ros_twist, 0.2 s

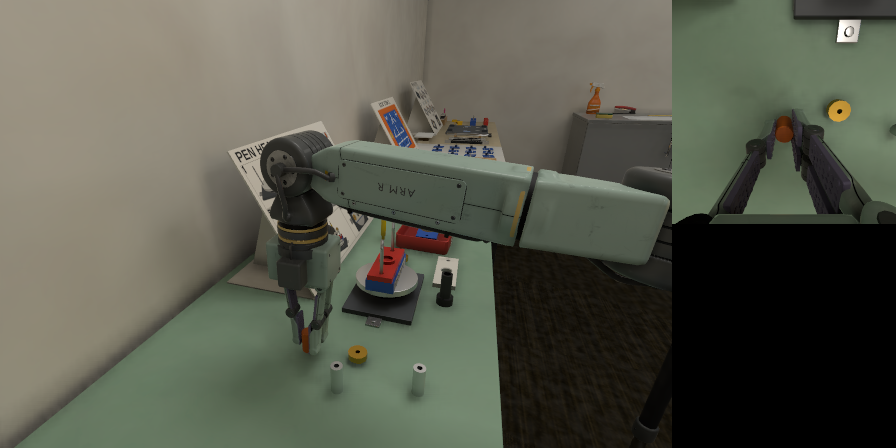R 846 117 842, 0 0 -100, -97 26 0, 18. Camera 761 541 1186, 9 -92 -38, -100 -9 -2

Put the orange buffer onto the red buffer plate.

twist: {linear: {x: -0.074, y: -0.111, z: 0.159}, angular: {x: 0.00, y: 0.00, z: 0.00}}
gripper: {position: 0.000}
